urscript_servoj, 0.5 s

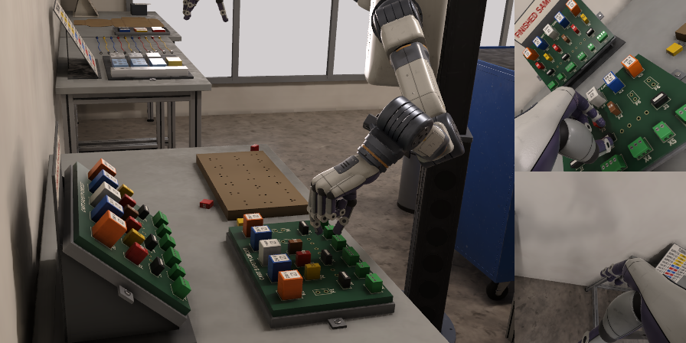R joints 114 27 -97 92 -102 78 -112, 614 -64 327, 0 0 -100, 100 0 0, 96, tips 15 -12 123, 21 106 124, 4 106 125, -13 107 122, -28 104 102. L joints -25 45 83 75 62 -85 -46, 178 793 82, 4 3 -100, -94 -34 -5, 7, tips 15 -30 125, 15 -64 126, 7 -42 71, -10 -41 63, -22 -40 57. Torso joints 726. Base. Camera 149 1815 554, 14 -93 -35, -99 -17 4
servoj([1.9891, 0.4647, -1.6933, 1.6087, -1.7865, 1.3588, -1.9615]) # right
rq_move(0) # right
set_thumb([0.015, -0.012, 0.123]) # right
set_index([0.021, 0.106, 0.124]) # right
set_middle([0.004, 0.106, 0.125]) # right
set_ring([-0.013, 0.107, 0.122]) # right
set_little([-0.028, 0.104, 0.102]) # right
servoj([-0.4351, 0.7778, 1.4467, 1.3026, 1.0744, -1.4847, -0.8007]) # left
rq_move(236) # left
set_thumb([0.015, -0.030, 0.125]) # left
set_index([0.015, -0.064, 0.126]) # left
set_middle([0.007, -0.042, 0.071]) # left
set_ring([-0.010, -0.041, 0.063]) # left
set_little([-0.022, -0.040, 0.057]) # left
set_torso([0.726])
set_base([0.000, 0.000, 0.0000])

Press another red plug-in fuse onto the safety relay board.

servoj([-0.4173, 0.5513, 1.3179, 1.8062, 1.0753, -1.5780, -0.5867]) # left
rq_move(235) # left
set_middle([0.006, -0.043, 0.073]) # left
set_ring([-0.010, -0.041, 0.066]) # left
set_little([-0.022, -0.040, 0.059]) # left
set_base([0.000, 0.000, 0.0001])
